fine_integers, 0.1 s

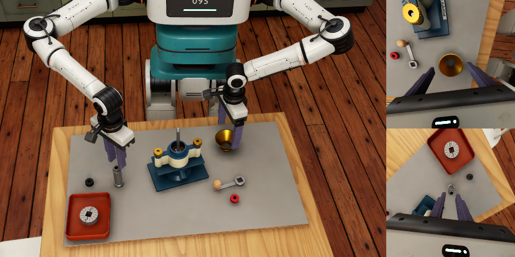R 489 -257 135, 0 0 -100, -66 -75 0, 32. L 343 100 91, 0 0 -100, -95 -31 0, 103. Base. Camera 1342 -95 1254, -66 5 -75, 4 100 3
48854,-25680,13495,29378,-11103,-40,3156,34329,10048,9095,25378,-18486,66,10327,0,0,0

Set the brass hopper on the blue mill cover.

48900,-26040,13237,29996,-9291,-40,3156,34322,10043,9093,25375,-18483,61,10327,4,3,2
